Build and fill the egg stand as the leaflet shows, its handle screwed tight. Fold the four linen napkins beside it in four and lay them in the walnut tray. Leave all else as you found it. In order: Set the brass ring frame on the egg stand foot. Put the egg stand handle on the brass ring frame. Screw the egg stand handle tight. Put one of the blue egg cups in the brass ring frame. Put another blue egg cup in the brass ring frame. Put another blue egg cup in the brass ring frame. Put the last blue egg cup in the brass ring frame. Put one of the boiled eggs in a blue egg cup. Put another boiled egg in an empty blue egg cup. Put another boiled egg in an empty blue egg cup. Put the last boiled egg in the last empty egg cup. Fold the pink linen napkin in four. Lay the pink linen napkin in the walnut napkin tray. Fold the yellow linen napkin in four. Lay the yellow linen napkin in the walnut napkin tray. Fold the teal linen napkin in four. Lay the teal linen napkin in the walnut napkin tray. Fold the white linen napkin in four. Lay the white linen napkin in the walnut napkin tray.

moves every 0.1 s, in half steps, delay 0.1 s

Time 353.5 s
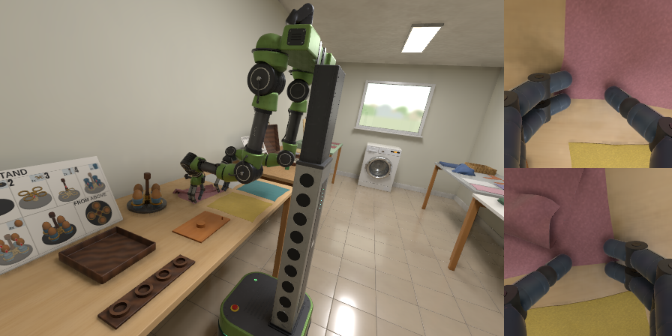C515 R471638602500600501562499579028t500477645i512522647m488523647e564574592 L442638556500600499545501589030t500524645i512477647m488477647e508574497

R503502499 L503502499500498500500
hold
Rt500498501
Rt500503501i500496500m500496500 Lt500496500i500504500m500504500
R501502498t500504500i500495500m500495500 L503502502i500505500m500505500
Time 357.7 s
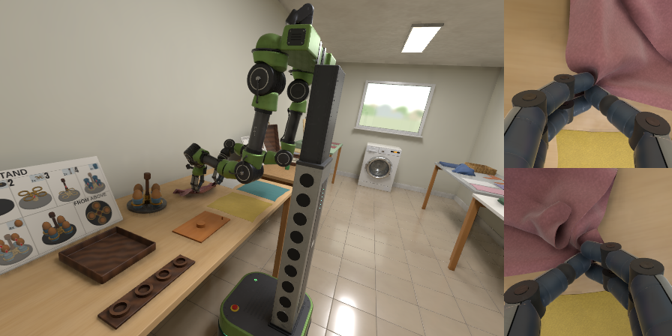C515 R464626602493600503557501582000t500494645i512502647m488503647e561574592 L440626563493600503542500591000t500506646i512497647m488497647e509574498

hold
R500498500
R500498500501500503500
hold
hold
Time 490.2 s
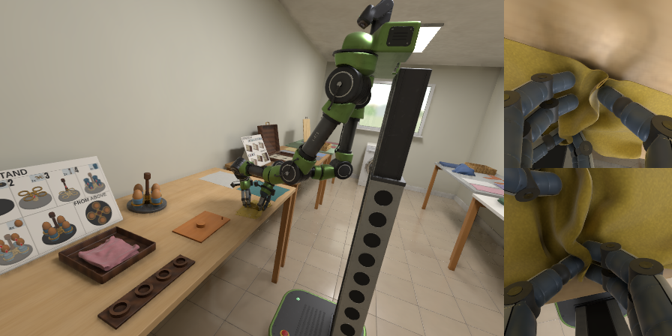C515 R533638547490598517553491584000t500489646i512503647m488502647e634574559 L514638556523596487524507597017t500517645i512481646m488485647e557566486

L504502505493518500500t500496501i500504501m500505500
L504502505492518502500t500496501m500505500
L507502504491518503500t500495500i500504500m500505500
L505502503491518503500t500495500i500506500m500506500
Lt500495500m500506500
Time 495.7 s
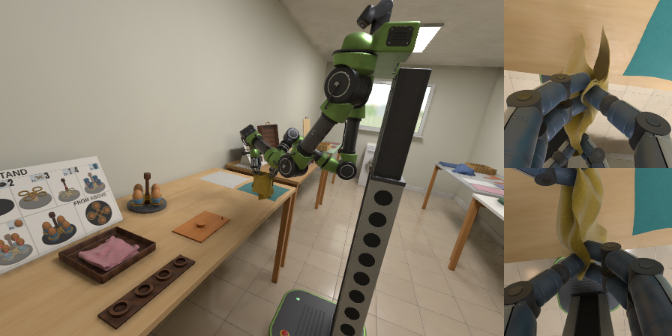C515 R543594564480597510548501588000t500489646i512503647m488502647e640574557 L523595573520597491540500592000t500505645i512494647m488496648e556562496

hold
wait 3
B501503500
B503508500
B506515500
R497500493 B508522500
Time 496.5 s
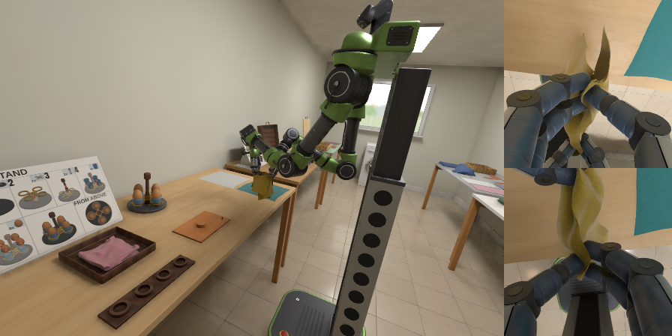C515 R542594563480597509548501588000t500489646i512503647m488502647e639574556 L522595572520597491540501592000t500505645i512494647m488496648e555562495

B510528501
B513533501
B515539501
B517544501
B518549501
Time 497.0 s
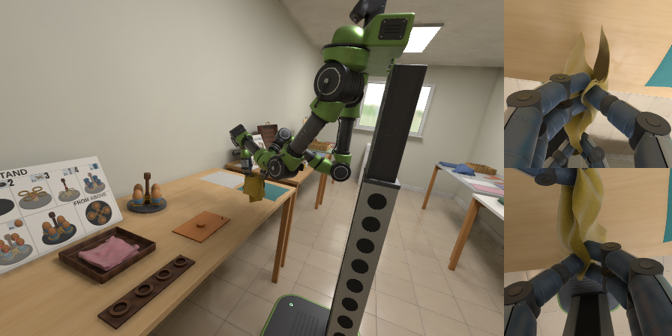C515 R528594550480597510548501588000t500489646i512503647m488502647e627574545 L508595559520597491540500592000t500505645i512494647m488496648e543562484

B520553501
B522558501
B523562501
B524565501
B525567501
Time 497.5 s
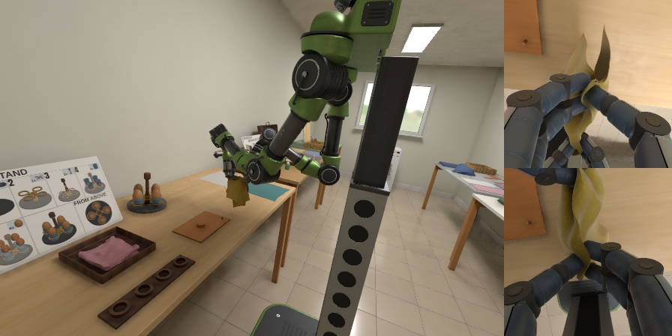C515 R505594528480597510547501588000t500489646i512503647m488502647e605574524 L485595537520597491540500592000t500505645i512494647m488496648e521562463

B526569502
B527571502
B527572502
B527572501
B527572501
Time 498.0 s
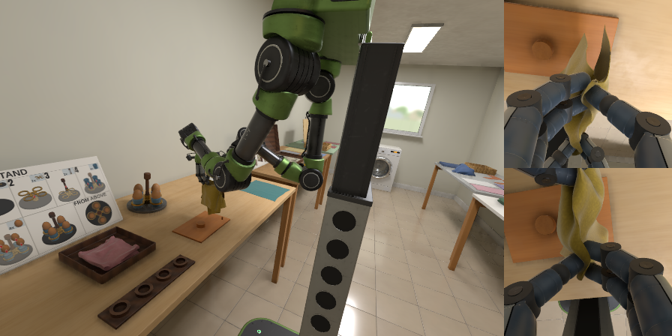C515 R477594501480597509547501588000t500489646i512503647m488502647e577574498 L457595510520597491539500592000t500505645i512494647m488496648e494562436

B527571501
B527570502
B526568502
B525566501
B523563501
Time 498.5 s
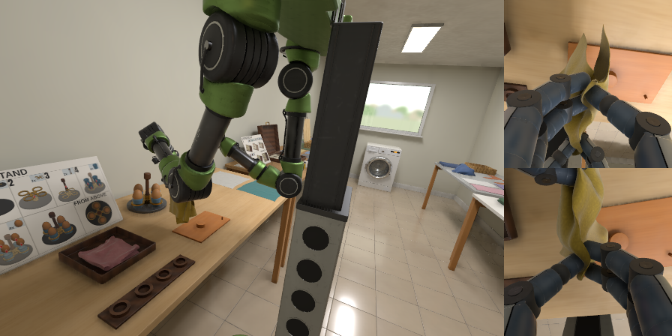C515 R449594473480597509546501589000t500489646i512503647m488502647e549574470 L429595482521597491539500592000t500505645i512494647m488496648e466562408

B522559501
B521555501
B519551501
B517547501
B516541501
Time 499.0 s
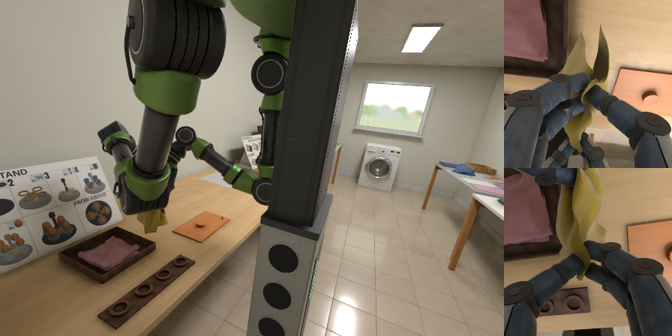C515 R427594451480597509546501589000t500489646i512503647m488502647e526574448 L407595460521597491538500592000t500505645i512494647m488496648e443562385

B514535501
B511530501
B509524500
B507518500
B504511500
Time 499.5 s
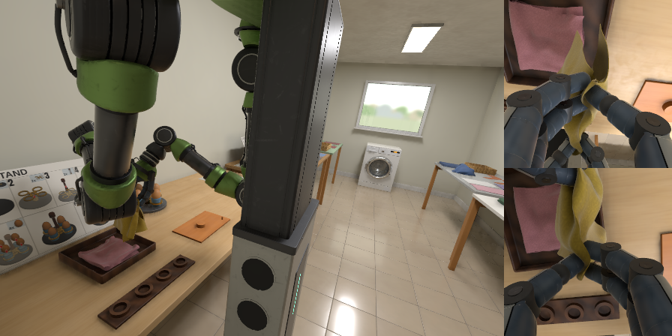C515 R414594438480597510546501589000t500489646i512503647m488502647e513574435 L394595447521597491538500592000t500505645i512494647m488496648e430562372

hold
hold
hold
hold
hold
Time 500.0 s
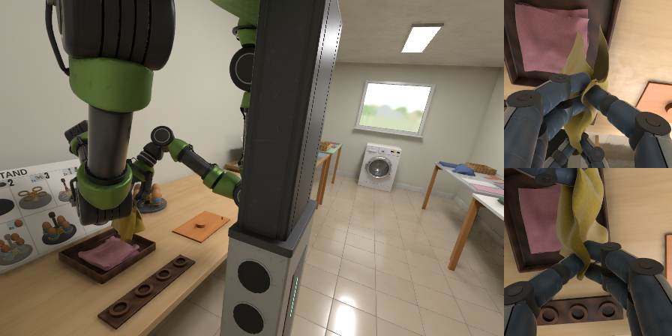C515 R413594437480597509546501589000t500489646i512503647m488502647e511574432 L393595446520597491538500592000t500505645i512494647m488496648e428562369

hold
hold
hold
hold
hold
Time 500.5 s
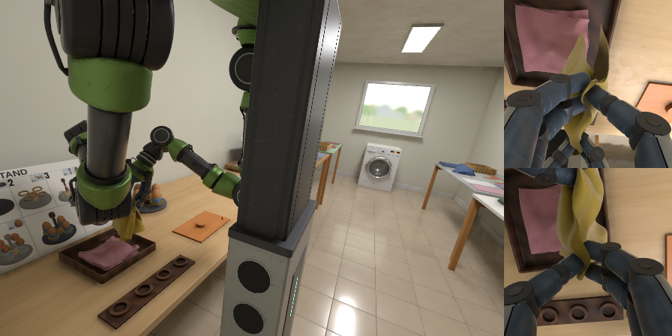C515 R413594437480597509546501589000t500489646i512503647m488502647e511574433 L393595446521597491538500593000t500505645i512494647m488496648e428562370

hold
hold
hold
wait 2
R502498501 L502498501
R504498505 L502498504
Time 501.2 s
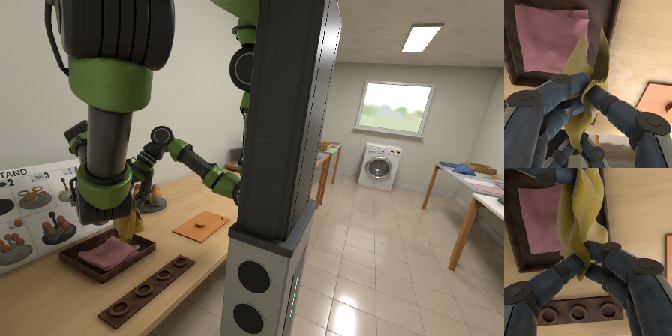C515 R413594437480597509546501589000t500489646i512503647m488502647e511574433 L393595446521597491538500592000t500505645i512494647m488496648e428562370

R506500509 L506498509
R507500514 L507500514
R510500521 L512500522
R513500528 L513500528
R515502534 L514502533
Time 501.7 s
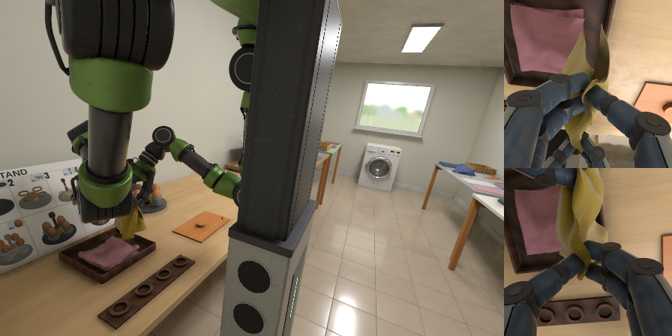C515 R414594440480597509546501589000t500489646i512503647m488502647e511574432 L394596448521597491538500592000t500505645i512494647m488496648e428561371

R516504537 L515502539
R516504540 L516506540
R516506540 L516506540500500500500
R516508540 L516508540
R518510538 L518508538
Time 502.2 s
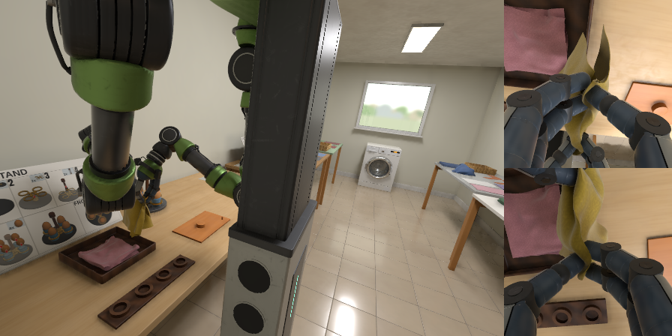C515 R417595448479597509546501589000t500489646i512503647m488502647e512573431 L397596457521597491538501592000t500505645i512494647m488496648e427559376

R518512538 L518510538
R517514536 L519512537
R517518536 L518518534
R518522531 L516520533
R516528530 L516526530
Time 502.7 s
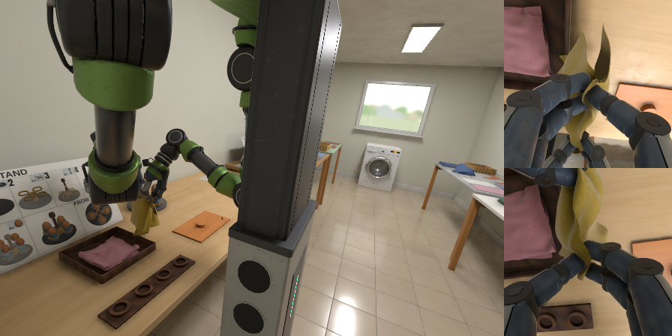C515 R420598456479597509546502589000t500489646i512503647m488502647e512573429 L400599465521597490538501592000t500505645i512494647m488496648e427556381

R513530523 L514528526
R507534512 L507532514
R502534497503500499500 L502534501503502499500
R493532481506500499500 L494534484
R490526469 L490528472506500499500
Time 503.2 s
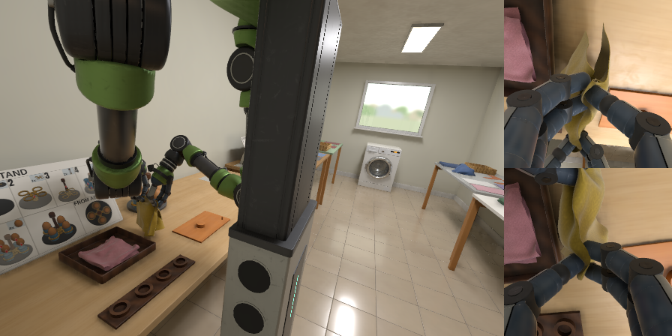C515 R423605461480597509546501589000t500489646i512503647m488502647e513573427 L403606470521597491538501592000t500505645i512494647m488496648e428554384

R487520462506500499500 L487522462506500499500
R486518459507500497500 L484516460508500498500
R483514457507500497500 L483514457507500497500
R483510457507500497500 L483510457507500497500
R483506457507500497500 L481508456507500497500
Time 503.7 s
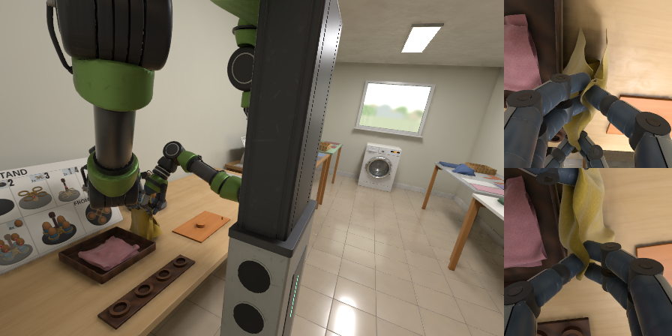C515 R420610454482597514546496589000t500489646i512503647m488502647e516573428 L400611464522597495539496592000t500505645i512494647m488496648e428558378

R484506456507500497500 L483506457507500497500
R483506457506500499500 L481506456507500497500
R484506456506500499500 L484506456507500497500
R483508457506500499500 L483508457507500497500
R483510457507500497500 L483510457507500497500
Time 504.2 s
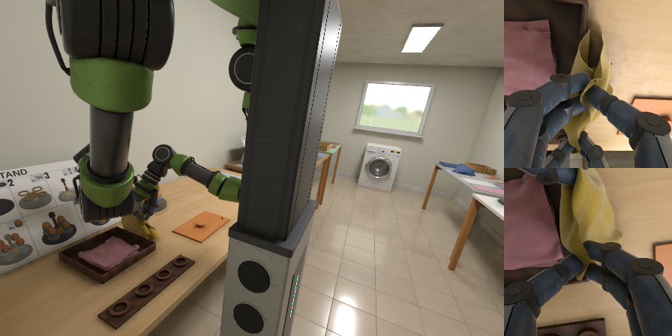C515 R416612446484597518546491588000t500489646i512503647m488502647e515573431 L396613455524597499539491592000t500505645i512494647m488496648e428562371

R483512457508500496500 L483512457508500496500
R483514457508500496500 L483514457508500496500
R485516458509500497500 L485516458508500496500
R485518458508500498500 L484516460509500497500
R485518461508500498500 L485516461509500497500
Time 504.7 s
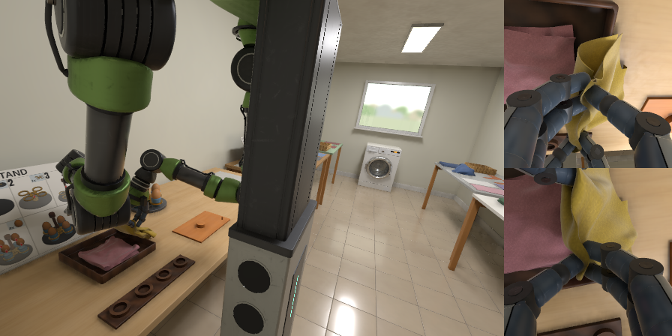C515 R412615437487596524546485588000t500489646i512503647m488502647e512573433 L392615446527596505538485591000t500505645i512494647m488496648e429564364

R485518461507500497500 L485518461509500497500
R485520461508500496500 L485520461508500496500
R485520461509500497500 L485522461508500496500
R485522461509498497500 L485522461508500496500
R487522462509498497500 L486522464509500497500
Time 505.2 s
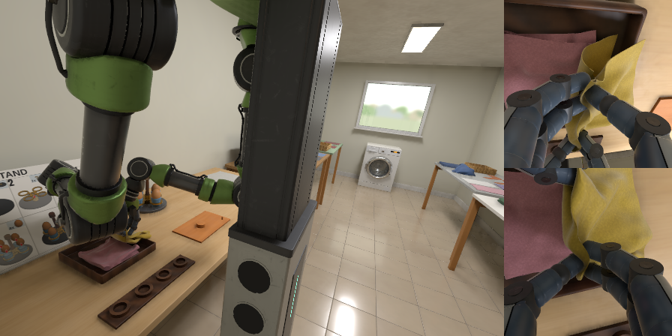C515 R408619429489595530545478586000t500489646i512503647m488502647e507574435 L388620438530595511538478590000t500505645i512494647m488496648e429566359

R487524462509500497500 L486522464509500497500
R487526465511500495500 L486524464511500495500
R487526465511500495500 L486526464511500495500
R486524464509500497500 L486526464511500495500
R486526464509500497500 L486526464511500495500
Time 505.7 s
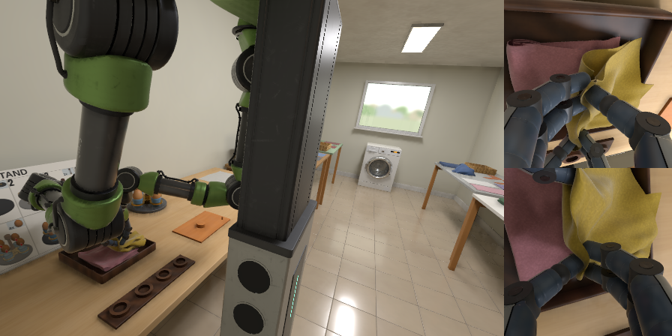C515 R405625422492592537544470584000t500489646i512503647m488502647e501574434 L385625431533593518537470588000t500505645i512494647m488496648e429567354

R487526465509500497500 L487524465511500495500
R488524468509500497500 L488524468509500497500
R490522469508500496500 L488522471509500497500
R491518474507500497500 L491518474508500498500
R493514481507500497500 L492514480507500497500
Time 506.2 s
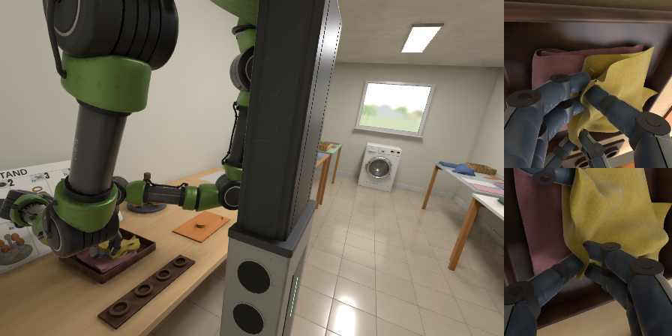C515 R402630415495590544543462582000t500489646i512503647m488502647e494574431 L382630424536590525536462585000t500505645i512494647m488495648e427567352

R497510486 L496510485
R499506490 L498506492503500499500
hold
hold
hold
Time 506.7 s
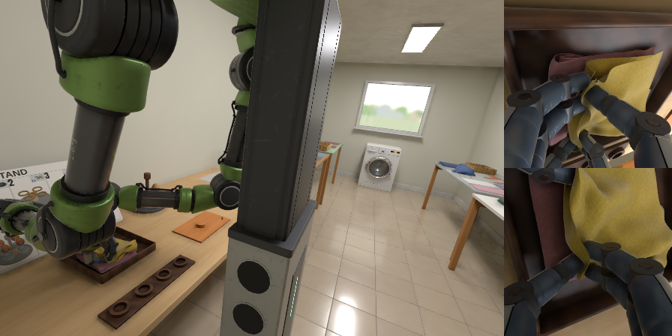C515 R400632412496588547543459581000t500489646i512503647m488502647e491573430 L380632421537588528535459584000t500505645i512494647m488495648e426567350

hold
hold
hold
L500498500
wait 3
R502498501 L503496502
R503494502 L503492502497500501500
R504488505496500502500 L506486506496500502500
R506480509493500503500 L506480509493500503500
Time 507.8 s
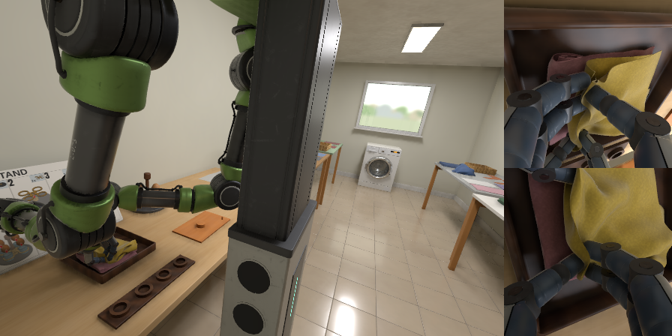C515 R401632412496589546543459581000t500489646i512503647m488502647e491573430 L380632422537589527535459584000t500505645i512494647m488495648e426567351

R507474514491500503500 L509474516491500503500
R511468519489500505500 L511470519489500505500
R512464525487500505500 L512464525487500505500
R514460526487500505500 L514462526487500505500
R514458529486500507500 L514458529487500505500
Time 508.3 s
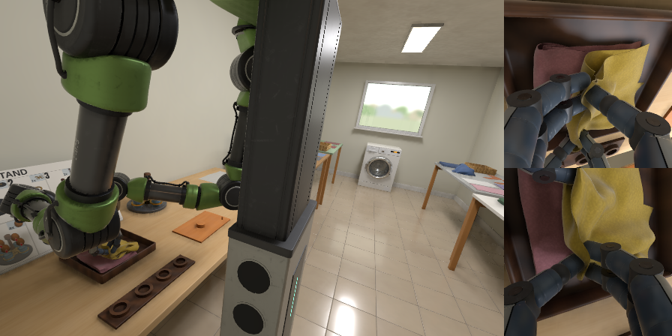C515 R402626416493592539544467584000t500489646i512503647m488502647e496574432 L382626425534592521537467587000t500505645i512494647m488495648e428568352

R516458530487500505500 L515460532486500507500
R516460533487500505500 L516460533486500507500
R516460533487500505500 L516462533486500507500
R516462533487500505500 L516462533487500505500
R516462533487500505500 L516462533487500505500
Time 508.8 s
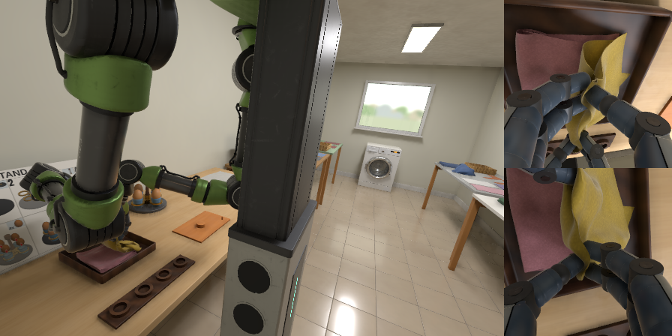C515 R405618422489595530545478587000t500489646i512503647m488502647e503574434 L385618431530595511538478590000t500505645i512494647m488496648e429567355

R516460533488500507500 L516462533488500507500
R518460531488500507500 L516460533488500507500
R516460530488500507500 L515460532488500507500
R516460530488500507500 L516460530487500505500
R516460530487500505500 L516460530487500505500
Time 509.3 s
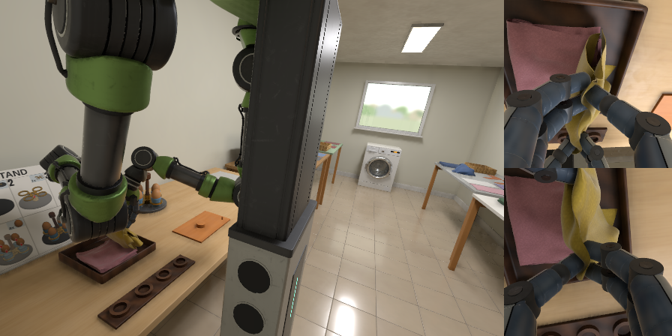C515 R408610429485597521546489588000t500489646i512503647m488502647e509574434 L388610438525597502539488591000t500505645i512494647m488496648e429566360

R514458529488500504500 L514458529487498505500
R514456526489500505500 L514456526489500505500
R512454522492500504500 L513456521492500504500
R510456517493500503500 L510456517493500503500
R508458513494500501500 L508460513493500503500
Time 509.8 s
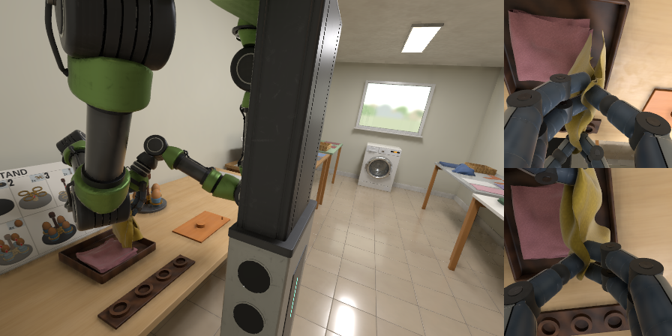C515 R411601435481597512546498589000t500489646i512503647m488502647e511574433 L391602444522597494539497592000t500505645i512494647m488496648e428563366

R506464509496500502500 L506464509
R506470506496500502500 L504470508496500502500
R505478503 L503480502
R503486502 L503486502
hold
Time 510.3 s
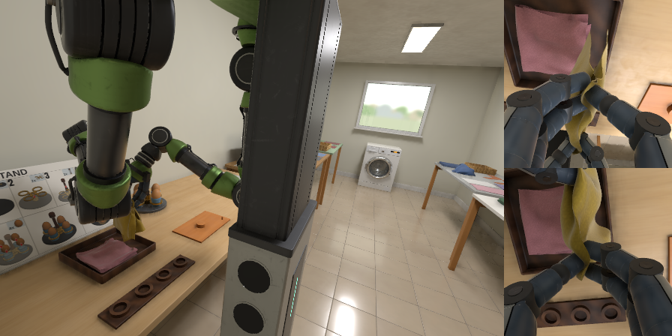C515 R412594436479597509546501589000t500489646i512503647m488502647e510574433 L392595446520597491539501592000t500505645i512494647m488496648e427561370

R501496498
hold
L501498498
hold
hold
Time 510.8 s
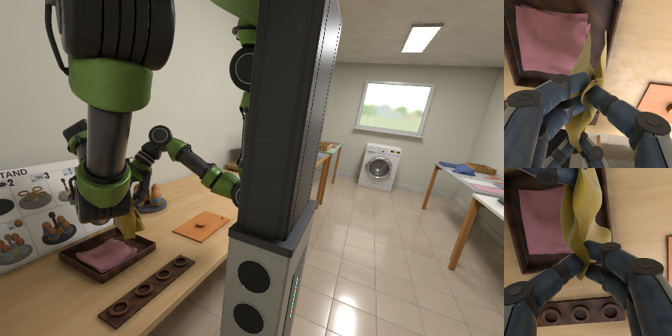C515 R412594437480597509546501589000t500489646i512503647m488502647e509574433 L392595446520597491539501592000t500505645i512494647m488496648e427561370

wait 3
R501498496 L501498496
hold
hold
L501500498
hold
hold
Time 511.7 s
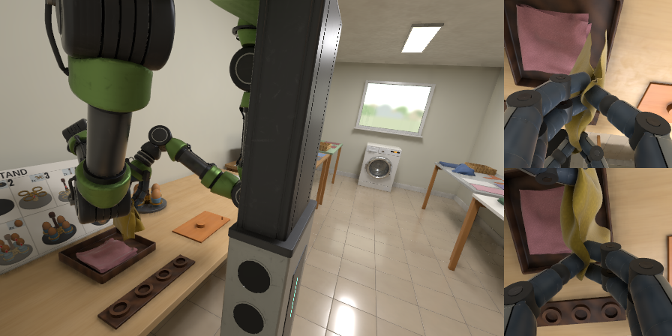C515 R412594436480597509546501589000t500489646i512503647m488502647e509574433 L392595446520597491539501592000t500505645i512494647m488496648e427561370

hold
hold
hold
hold
hold
